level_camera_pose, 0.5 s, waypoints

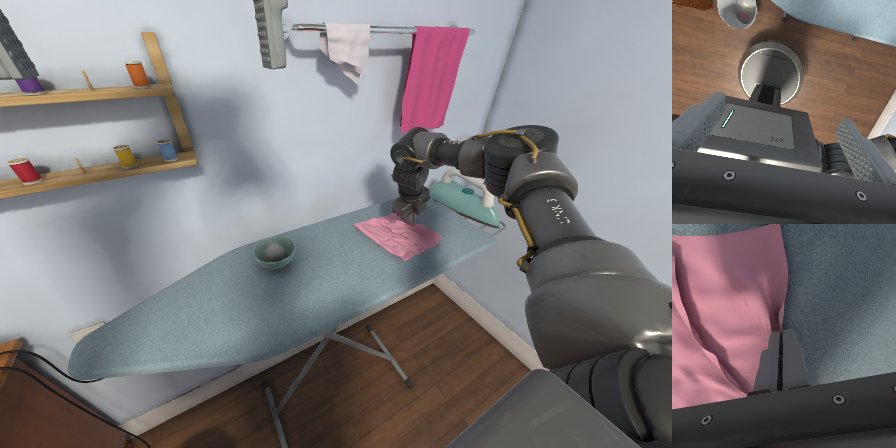R 248 475 688, 24 93 29, 80 -36 49, 1. L -93 1 163, 0 100 0, 88 0 48, 110. Camera 1391, 0 58 81, 100 0 0
R562619422524593529580464549001 L477500291500600500588500548110

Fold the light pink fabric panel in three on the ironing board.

R553617416540582541567443547002
